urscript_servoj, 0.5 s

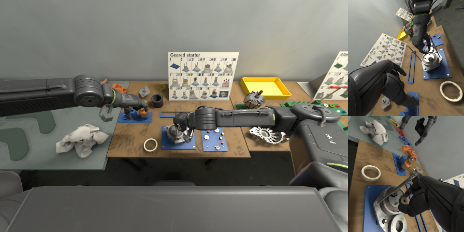R joints 67 42 -93 131 36 -63 53, 385 -25 130, 0 0 -100, 71 71 0, 8, tips 13 25 104, 13 53 105, 6 38 53, -8 36 47, -18 35 43. L joints 113 66 -123 133 80 -39 14, 409 155 216, 0 0 -100, -57 82 0, 41, tips 13 -3 105, 13 -76 105, 5 -37 62, -8 -34 56, -17 -33 50. Torso joints 747. Base. Head 0 56. Camera 125 2 625, 56 0 -83, 0 -100 0
servoj([1.1737, 0.7324, -1.6202, 2.2949, 0.6331, -1.1033, 0.9234]) # right
rq_move(230) # right
set_thumb([0.013, 0.025, 0.104]) # right
set_index([0.013, 0.053, 0.105]) # right
set_middle([0.006, 0.038, 0.053]) # right
set_ring([-0.008, 0.036, 0.047]) # right
set_little([-0.018, 0.035, 0.043]) # right
servoj([1.9670, 1.1532, -2.1428, 2.3153, 1.3948, -0.6776, 0.2432]) # left
rq_move(126) # left
set_thumb([0.013, -0.003, 0.105]) # left
set_index([0.013, -0.076, 0.105]) # left
set_middle([0.005, -0.037, 0.062]) # left
set_ring([-0.008, -0.034, 0.056]) # left
set_little([-0.017, -0.033, 0.050]) # left
set_torso([0.747])
set_base([0.000, 0.000, 0.0000])
set_head([0.0004, 0.9784])

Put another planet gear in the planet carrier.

servoj([1.1424, 0.7229, -1.6315, 2.2718, 0.5919, -1.0839, 0.9253]) # right
rq_move(255) # right
set_thumb([0.013, 0.030, 0.103]) # right
set_index([0.013, 0.048, 0.104]) # right
set_middle([0.006, 0.037, 0.054]) # right
set_ring([-0.008, 0.035, 0.048]) # right
set_little([-0.018, 0.034, 0.044]) # right
servoj([1.9667, 1.1538, -2.1429, 2.3152, 1.3954, -0.6765, 0.2422]) # left
set_thumb([0.013, -0.002, 0.105]) # left
set_index([0.013, -0.075, 0.105]) # left
set_ring([-0.008, -0.034, 0.055]) # left
set_base([0.000, 0.000, -0.0001])
set_head([0.0012, 0.9760])
